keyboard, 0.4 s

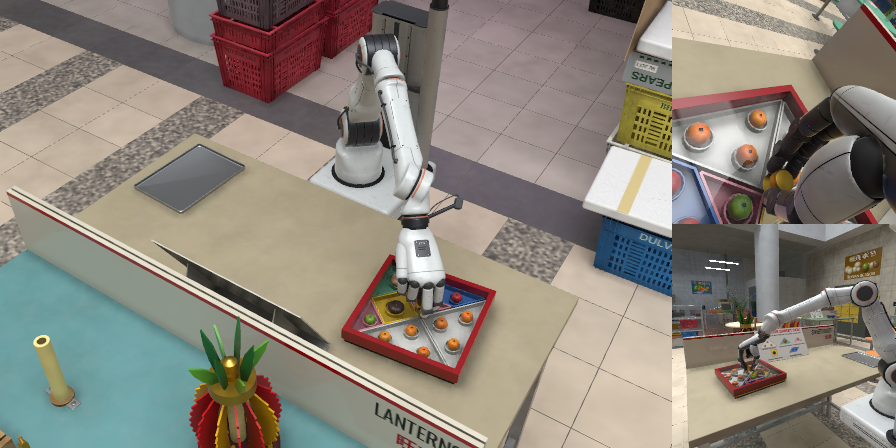R 239 1277 1179, -1 100 -2, 15 -2 -99, 16, tips 22 46 176, 33 82 178, 9 86 177, -14 61 79, -31 59 72. Base. Camera 1348, 2 66 75, 100 -2 0

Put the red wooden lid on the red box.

> f1 thumb -1 -32 11 index 2 15 5 middle 1 19 9
